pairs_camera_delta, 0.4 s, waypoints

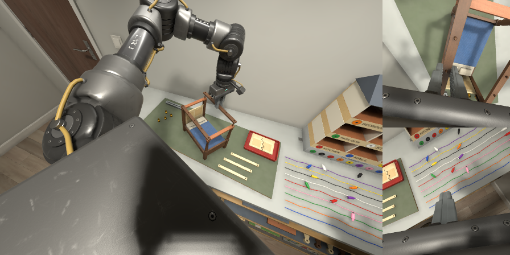R 538 264 349, 37 14 92, 76 53 -39, 0. L 136 -112 674, 0 60 80, -85 42 -31, 15. Base. Head 46 53. Camera 1533, 0 -60 -80

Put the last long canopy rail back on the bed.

R: position x=+0 y=+0 z=+1 grip=+1 | L: position x=+0 y=+8 z=+11 rotation rx=+0.0 ry=-0.3 rz=+0.1 grip=-15 | base forward=+0 left=+0 turn_left=-0.1
